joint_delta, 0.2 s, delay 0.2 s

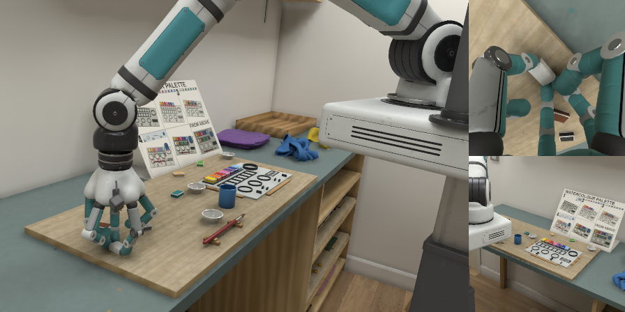R joints -55 57 85 0 37 51, 406 488 32, 0 0 -100, 100 7 0, 24, tips 0 -31 147, 26 -8 108, 9 12 146, -8 12 147, -26 -8 109. Torso joints 778. Base. Camera -186 875 406, 62 -74 -27, -75 -65 9

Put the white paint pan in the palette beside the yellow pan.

R523443561506493467485t500508497i500500500m498495497r502495497l500500500 B500500500
